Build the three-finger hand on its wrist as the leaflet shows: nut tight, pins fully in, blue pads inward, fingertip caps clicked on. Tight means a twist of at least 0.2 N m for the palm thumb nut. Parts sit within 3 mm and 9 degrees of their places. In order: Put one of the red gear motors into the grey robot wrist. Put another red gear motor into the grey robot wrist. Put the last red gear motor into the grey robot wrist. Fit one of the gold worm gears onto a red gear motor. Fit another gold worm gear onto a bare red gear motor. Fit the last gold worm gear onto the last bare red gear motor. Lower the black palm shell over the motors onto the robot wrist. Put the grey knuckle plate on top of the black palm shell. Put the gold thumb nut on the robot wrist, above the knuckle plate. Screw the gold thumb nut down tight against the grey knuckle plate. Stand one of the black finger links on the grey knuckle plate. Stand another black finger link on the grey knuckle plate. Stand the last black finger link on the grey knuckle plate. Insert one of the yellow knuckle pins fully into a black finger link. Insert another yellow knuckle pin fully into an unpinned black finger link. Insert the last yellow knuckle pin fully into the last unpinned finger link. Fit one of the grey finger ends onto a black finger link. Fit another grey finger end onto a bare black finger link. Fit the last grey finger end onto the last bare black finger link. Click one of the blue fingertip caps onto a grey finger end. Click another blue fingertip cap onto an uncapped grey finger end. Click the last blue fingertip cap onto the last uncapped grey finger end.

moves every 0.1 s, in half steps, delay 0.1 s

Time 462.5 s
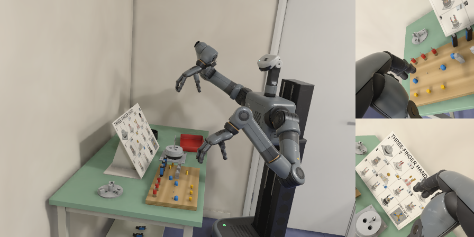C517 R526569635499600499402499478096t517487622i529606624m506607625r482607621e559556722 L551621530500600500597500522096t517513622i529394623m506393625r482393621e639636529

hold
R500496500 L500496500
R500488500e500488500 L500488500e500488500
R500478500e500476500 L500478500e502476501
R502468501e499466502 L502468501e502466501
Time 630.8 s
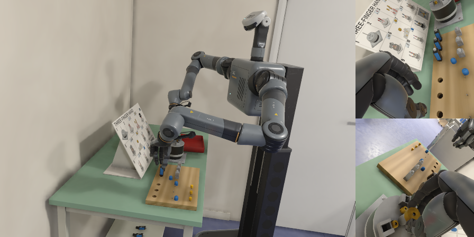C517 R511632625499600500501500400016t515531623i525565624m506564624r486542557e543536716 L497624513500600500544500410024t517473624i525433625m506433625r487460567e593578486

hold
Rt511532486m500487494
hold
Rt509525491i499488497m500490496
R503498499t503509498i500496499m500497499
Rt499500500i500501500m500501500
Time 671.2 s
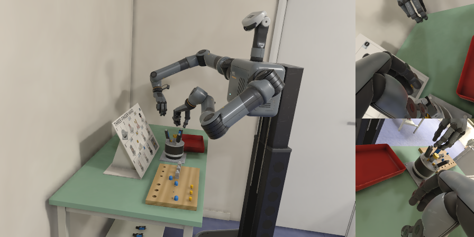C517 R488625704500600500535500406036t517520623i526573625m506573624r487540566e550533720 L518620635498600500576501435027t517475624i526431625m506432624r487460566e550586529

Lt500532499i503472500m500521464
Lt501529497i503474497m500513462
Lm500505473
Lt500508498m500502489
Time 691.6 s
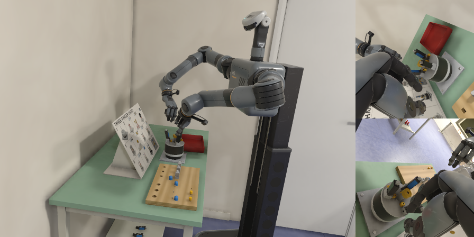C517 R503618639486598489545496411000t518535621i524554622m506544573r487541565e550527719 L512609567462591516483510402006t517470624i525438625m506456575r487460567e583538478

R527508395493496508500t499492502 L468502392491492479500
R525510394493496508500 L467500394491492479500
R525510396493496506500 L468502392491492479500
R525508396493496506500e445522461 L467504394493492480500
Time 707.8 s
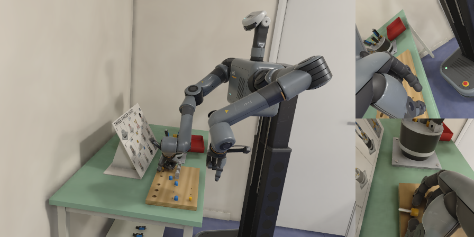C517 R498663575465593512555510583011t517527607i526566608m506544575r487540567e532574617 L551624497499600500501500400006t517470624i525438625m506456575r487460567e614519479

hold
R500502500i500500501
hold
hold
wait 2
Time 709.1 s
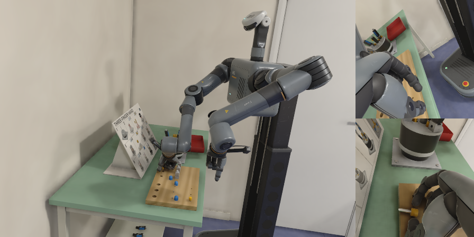C517 R498663575465593512555510583007t517529607i525563609m506544575r487540567e532574617 L551624497499600500501500400006t517470624i525438625m506456575r487460567e614520479

Ri500495500
Ri500495500
Rt500501500i500495500
Rt500503500i500495500
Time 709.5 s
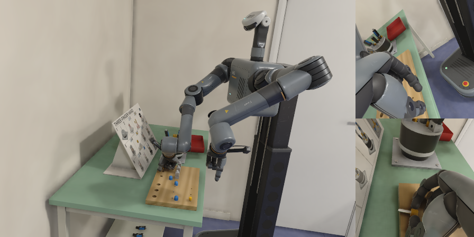C517 R498663575465593512555510583002t517532607i525557609m506544575r487540567e532574617 L551624497499600500501500400006t517470624i525438625m506456575r487460567e614520479

Rt500500499i500499499r500500499
Rt500503498i500498497m500500498r500500497
Rm500500497
Rt501504499i500496499m500500497r500500497
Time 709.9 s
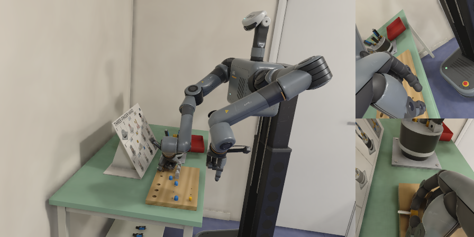C517 R498663575465593512555510583000t517533607i525555608m506544573r487540565e532574617 L551624497499600500501500400006t517470624i525438625m506456575r487460567e614520479

Ri500497500m500500497r500500497
Rt501502500i500498500m500500497r500500497
Rm500500497
Rr500501498
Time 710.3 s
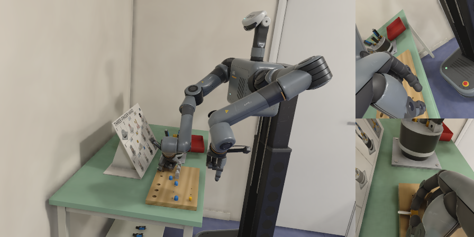C517 R498663575465593512555510583000t517533607i525555609m506544570r487540562e532574617 L551624497499600500501500400006t517470624i525438625m506456575r487460567e614519479

R500500500r500501499
R500496500
R500490500
R499484502
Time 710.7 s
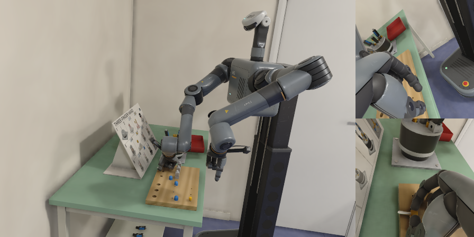C517 R498662575465593512555510583000t517533607i525555609m506544568r487541561e531574618 L551624497499600500501500400006t517470624i525438625m506456575r487460567e614520479

R499482502
R500480500
R500480500
R500482500
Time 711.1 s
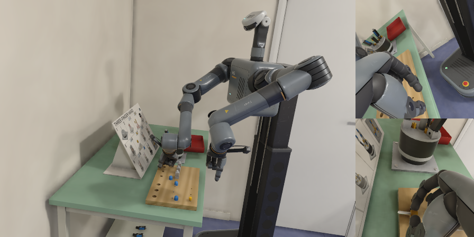C517 R498658575465593512555510583000t517533607i525555609m506544568r487541561e529571620 L551624497499600500501500400006t517470624i525438625m506456575r487460567e614520479

R500484500
R502488501
R499492502
hold
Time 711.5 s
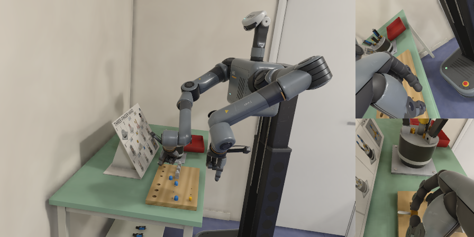C517 R498655575465593512555510583000t517533607i525555609m506544568r487541561e527570621 L551624497499600500501500400006t517470624i525438625m506456575r487460567e614520479

hold
hold
R503498503500506500500
R503496508497518501500
R502492516497534501500e489492517
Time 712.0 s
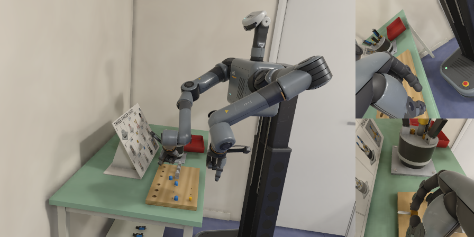C517 R498655576465593513558510581000t517533607i525555609m506544568r487541561e527570622 L551624497499600500501500400006t517470624i525438625m506456575r487460567e614520479

R504488523496548500500
R504484527495560502500
R506484533495568502500
R505482536494572504500
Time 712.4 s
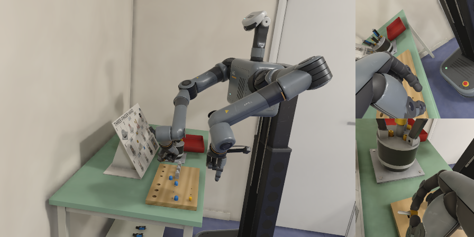C517 R499652581470593522583514553000t517533607i525555609m506544568r487541561e522570630 L551624497499600500501500400006t517470624i525438625m506456575r487460567e614520479

R505480536494572504500t501503499i500497499
R505480536496572505500t501504499e479494580
R507482537496574505500m500500499r500500499
R505480536497574507500t501505498i500496498m500500498
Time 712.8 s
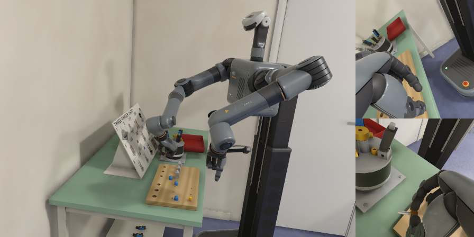C517 R501648589481593531598519503000t517533607i525555609m506544568r487541561e517569647 L551624497499600500501500400006t517470624i525438625m506456575r487460567e614520479

R504480538500574506500r500501498
R504480538500572506500m500501498
R504482538500572506500
R504480538500574506500
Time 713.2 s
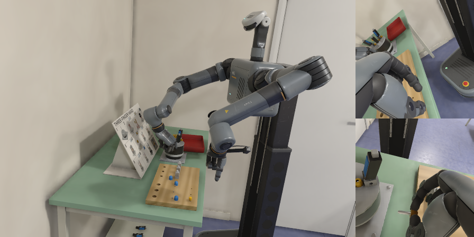C517 R502643597495593537584524451000t517533608i525555609m506544566r487542559e518569667 L551624497499600500501500400006t517470624i525438625m506456575r487460567e614520479

R506480539501574507500e517484591
R506480539503572508500
R505482536504572506500
R504488534503566503500
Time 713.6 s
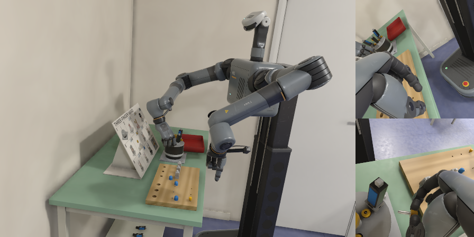C517 R503639605509593537545529416000t517533608i525555609m506545565r487542558e523566686 L551624497500600500501500400006t517470624i525438625m506456575r487460567e614520479

R505496530503558503500
R504508523503544503500
R502514516502530501500
R501516507502514501500
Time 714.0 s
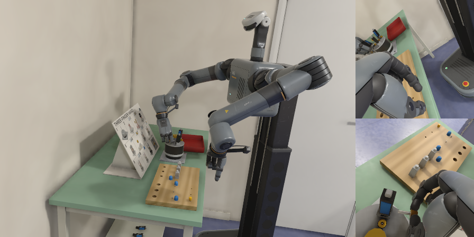C517 R504639611521592532509531405000t517533607i525555609m506545565r487542558e528565696 L551624497499600500501500400006t517470624i525438625m506456575r487460567e614520479

R499514502t500503499i500497499m500499501
R500510500500500500500m500499502r500499501
Rr500499502
Rm500500502
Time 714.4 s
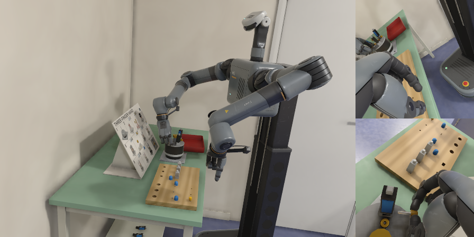C517 R505642612522592532505532405000t517533608i525555609m506544567r487542559e529566696 L551624497499600500501500400006t517470624i525438625m506456575r487460567e614520479

hold
hold
R502500501499502502500
R504502500
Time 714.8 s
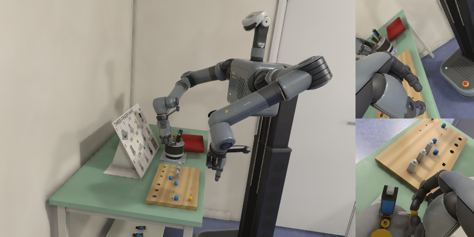C517 R505641612522592532504531405000t517533608i525555609m506544568r487541560e529566696 L551624497499600500501500400006t517470624i525438625m506456575r487460567e614520479

R506504502499502502500
R506502502499502502500
R504500501499502502500
hold
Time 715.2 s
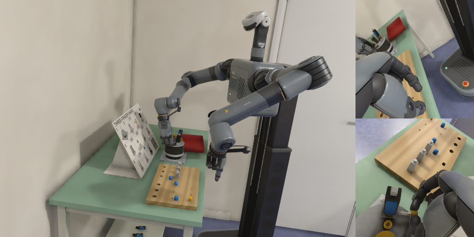C517 R506642612521593531503531405000t517533608i525555609m506544568r487541560e530566697 L551624497499600500501500400006t517470624i525438625m506456575r487460567e614520479

hold
R498502499499502502500
R498502499499502504500
R500502500499502504500
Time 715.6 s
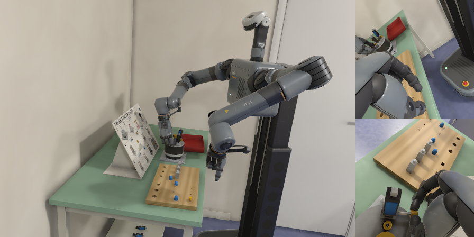C517 R505642612520593530501530405000t517533608i525555609m506544568r487541560e530566698 L551624497499600500501500400006t517470624i525438625m506456575r487460567e614520479

R500502500499502504500
R500502500499500504500
hold
hold
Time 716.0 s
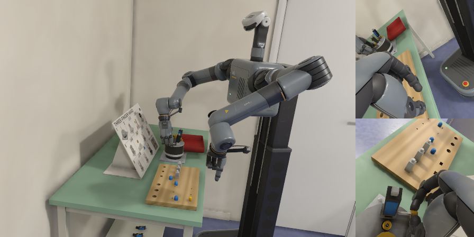C517 R505643612518594529500530405000t517533608i525555609m506544568r487541560e531566698 L551624497499600500501500400006t517470624i525438625m506456575r487460567e614520479

R502502501502500494500
R502502501503498493500
R503500499502498494500
R502500501
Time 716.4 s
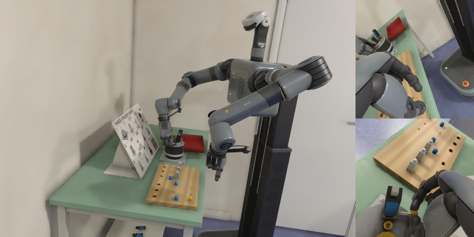C517 R506643612521593531502531405000t517533608i525555609m506544568r487541560e530566697 L551624497499600500501500400006t517470624i525438625m506456575r487460567e614520479

R504500501
R506500502
hold
R503500503
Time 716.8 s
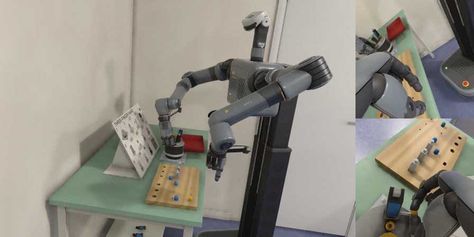C517 R507643612522593531502531405000t517533608i525555609m506544568r487541560e530566697 L551624497499600500501500400006t517470624i525438625m506456575r487460567e614520479

hold
hold
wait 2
R504500501
R507500503
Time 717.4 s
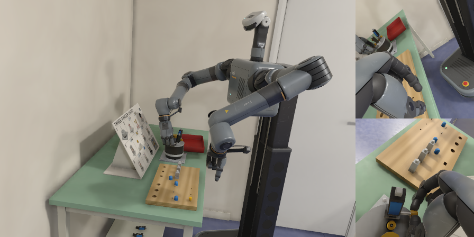C517 R507643612522593531502531405000t517533608i525555609m506544568r487541560e530566698 L551624497499600500501500400006t517470624i525438625m506456575r487460567e614520479

R509500504
R509500504
R509500504
R507500503
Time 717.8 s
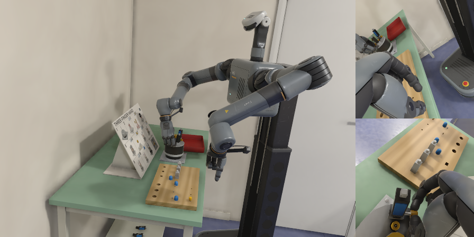C517 R509643613522593531502531405000t517533608i525555609m506544568r487541560e531566699 L551624497499600500501500400006t517470624i525438625m506456575r487460567e614520479

R507500503
R507500503
hold
hold
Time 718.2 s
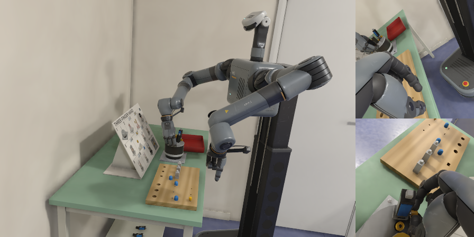C517 R510643613521593531502531405000t516534608i525555610m506544568r487541560e532566700 L551624497500600500501500400006t517470624i525438625m506456575r487460567e614520479

Rt503503499i500497498r500500501
Ri500496498
Rt503504499m500500499r500500499
Rt503504498i500495497
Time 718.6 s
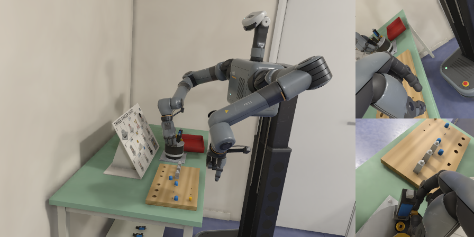C517 R510643613522593531503531405000t516534608i525555609m506544568r487541561e532566699 L551624497500600500501500400006t517470624i525438625m506456575r487460567e614520479

Rt502503499i500496498
Rt501501499i500499499r500500501
R502500501t500499500i500501500m500500501
Rt500498500
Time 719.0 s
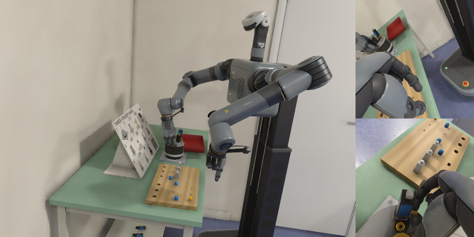C517 R510643613522593531503531405000t516534608i525555610m506544567r487541560e531566699 L551624497500600500501500400006t517470624i525438625m506456575r487460567e614520479

Rt500497500i500502500
Rt500496500i500503500
R499498502t501493500i501507499m500500501r500500501
Rt501493501m500500504r500499503
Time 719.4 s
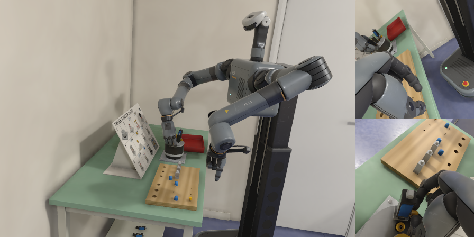C517 R510643613522593531503531405002t516533607i525558610m506544568r487541561e531566699 L551625497500600500501500400006t517470624i525438625m506456575r487460567e614520479

Rt501492501m500500505r500499504
Rt502492501i500501500m500500504r500499504
Rm500500503
Rt502492501
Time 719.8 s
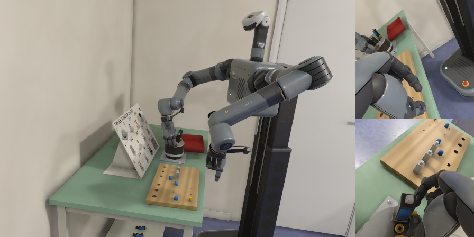C517 R510643613522593531503531405007t517530607i525563609m506544573r487540565e531566699 L551625496500600500501500400006t517470624i525438625m506456575r487460567e614520479

Rt502492502r500500501
R500498506
R498498506t502492501
R492502503t502491501
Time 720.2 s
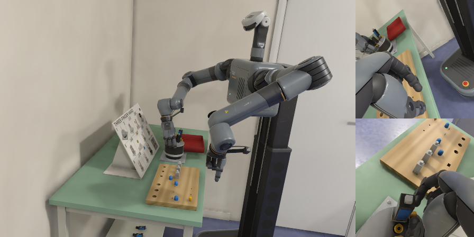C517 R510643612522592531503531405007t518530607i525563609m506544575r487540567e531566699 L551625496500600500501500400006t517470624i525438625m506456575r487460567e614520479

R487508499t501491501
R485506500
R486502499
R489500489t499505499
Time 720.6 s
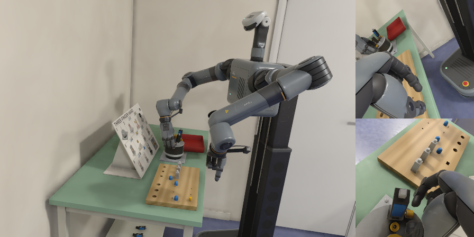C517 R507644612522593531502531405016t519521608i525563609m506544575r487540567e530567697 L551624497499600500501500400006t517470624i525438625m506456575r487460567e614520479

R499500482t499509498
R506500485
R509500493t499505499
R509498499t500502500 L502500501
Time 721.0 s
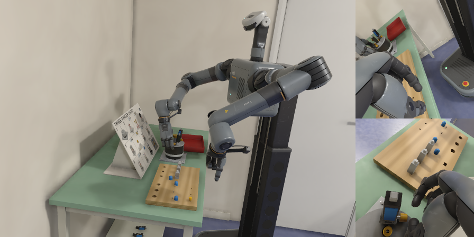C517 R507644609522593531502531405008t518529606i525563609m506544575r487540567e529568696 L551625497500600500501500400006t517470624i525438625m506456575r487460567e614520479

R507496503t500501501
R507496505t500500501 L500500500
R505498504
R504500501
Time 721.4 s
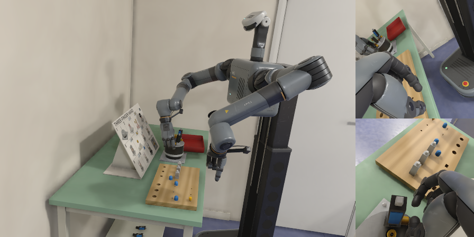C517 R509644610522593531502531405006t517531607i525563609m506544575r487540567e530568697 L551625497500600500501500400006t517470624i525438625m506456575r487460567e614520479

hold
hold
Rt500499501
hold
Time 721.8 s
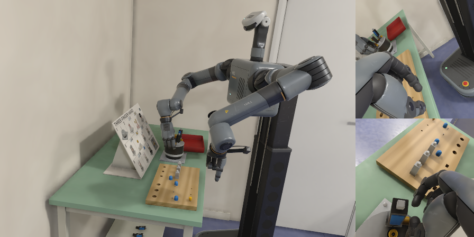C517 R509644610522593531502531405006t517531607i525563609m506544575r487540567e530568697 L551625497500600500501500400006t517470624i525438625m506456575r487460567e614520479

R500500500
R496502499
R494500500t501499500
R492494499e493490497
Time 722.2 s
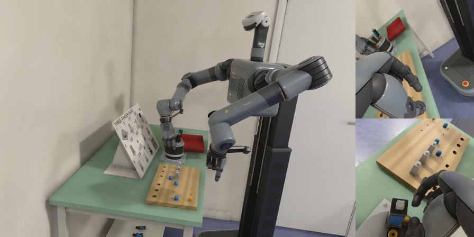C517 R508644610522593531502531405007t517530608i525563609m506544575r487540567e530568696 L551625497499600500501500400006t517470624i525438625m506456575r487460567e614520479

R493484497
R491474496
R491464496t500501500
R493458497
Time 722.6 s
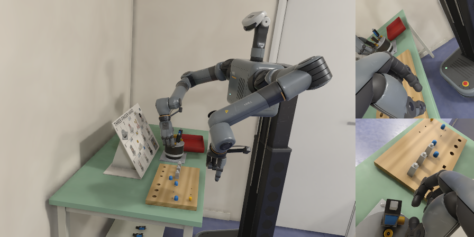C517 R507640609521593531502531405007t518529608i525563609m506544575r487540567e528565696 L551625497500600500501500400006t517470624i525438625m506456575r487460567e614520479

R496462499
R496472499
R498484499
hold
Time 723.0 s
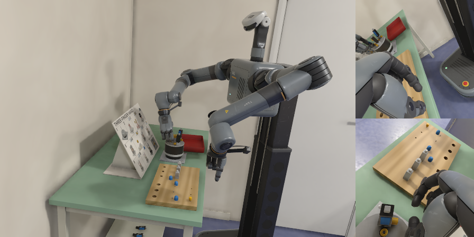C517 R506633609521593531502531405007t518530608i525563609m506544575r487540567e528562697 L551625497499600500501500400006t517470624i525438625m506456575r487460567e614520479

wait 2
Rt499499501i500501502
Rt499493507i501509510
Rt499479515i502525516
Rt500468514i503535512
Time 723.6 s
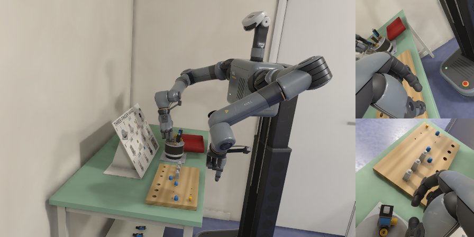C517 R506633609522593531502531405014t517526612i526569616m506544575r487540567e528562697 L551625497499600500501500400006t517470624i525438625m506456575r487460567e614520479

Rt501469507i503530504
Rt501478500i502515499
Ri500506499
Rt500494498
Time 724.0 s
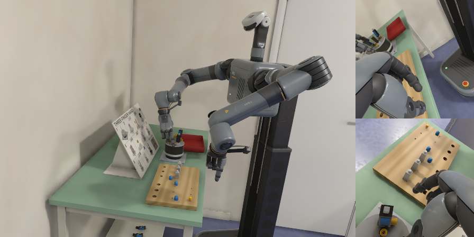C517 R506633609522593531502531405065t517492623i529603624m506544575r487540567e528562697 L551625497499600500501500400006t517470624i525438625m506456575r487460567e614520479

Rt500497499
hold
Rt500506502i500498501
R504500491499498502500t499514502i499493501 L497500492
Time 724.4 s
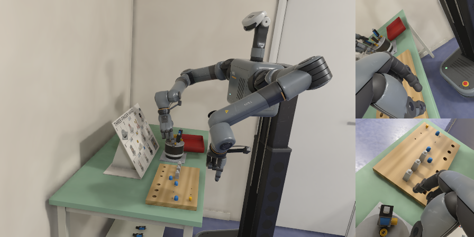C517 R506633609522593531502531405068t517489622i529603625m506544575r487540567e528562697 L551625497499600500501500400006t517470624i525438625m506456575r487460567e614520479

R506502479498496506500t500518501i499489500 L493500480
R513506458494492509500t500513500i499489500 L488500461
R518512438490488513500t500510500i499490500 L483500439
R524514419489482517500t500511500i499488500 L476500419
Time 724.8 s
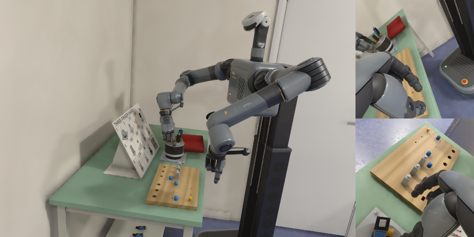C517 R508634600514595528506528404043t517507624i527589625m506544575r487540567e526565692 L549624489499600500501500400006t517470624i525438625m506456575r487460567e612522478

R527516405486480520500t500515500i499489500 L471500406
R528516399483478521500t500512500i499490500 L469502399
R529518400481478520500t500508500i499489500 L470502397e456538491
R527518401481478520500t500506500i499488500 L469500399e447538494
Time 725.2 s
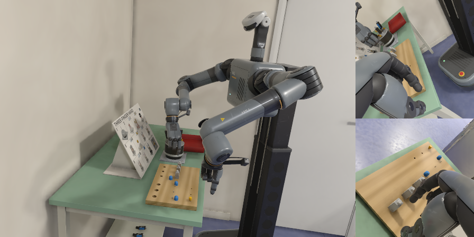C517 R513638579496598518518519403022t517521624i526575625m506544575r487540567e524573680 L543625468500600501501501400006t517470624i525438625m506456575r487460567e605530476

R527518401481478520500t500497500i500498500 L468498401e445544497
R527518401479478520500t500503499i499494498m500500499r500500499 L472500409
R526518403477478519500t500502500i500496500m500500501r500501500 L477502422
R526518403477478519500t500504500r500500501 L482500443
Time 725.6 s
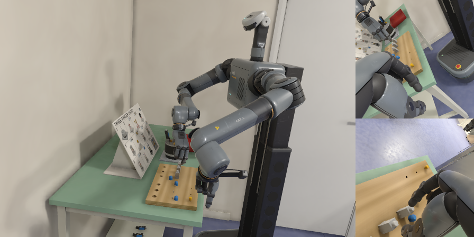C517 R518642557481598502532508406015t517524623i525567624m506544574r487540566e524580666 L537625448499600501501501400006t517470624i525438625m506456575r487460567e593540476

R526518403478478517500t500503500m500500501r500500501 L489500463
R524518402476478516500t500504499i500496499m500500499r500500499 L494500483
R524520402476478516500t500502500i500500499m500500499r500500499
R524520402477478514500i500501500 L500498500
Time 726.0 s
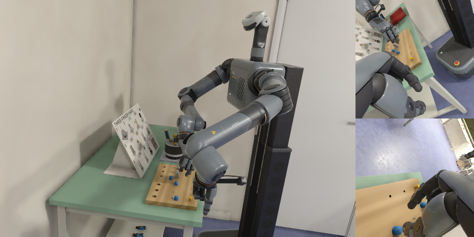C517 R524646535470594483547498412010t517527623i525564624m506544575r487540566e527585651 L535625444499600500501500400006t517470624i525438625m506456575r487460567e588544477

R524520402475478514500r500500501
R520518411476480512500
R517516425479484509500
R511512446484488507500 L500500500
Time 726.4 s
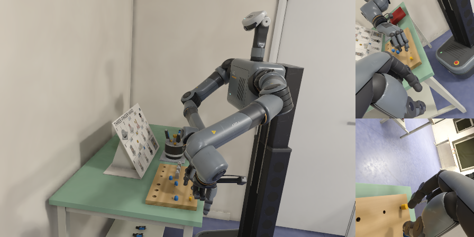C517 R528649515467587464560490420011t517527623i525566625m506544574r487540567e531587636 L535625443499600500501500400006t517470624i525438625m506456575r487460567e588543477

R507508466490492504500
R502504484495496502500
hold
hold
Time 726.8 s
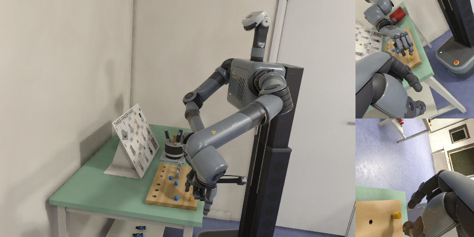C517 R529650510467585459563487423011t517527623i525566625m506544574r487540567e533586632 L535625443499600500501500400006t517470624i525438625m506456575r487460567e588543477

hold
hold
R500506500
R499514502
R499522502499498497500
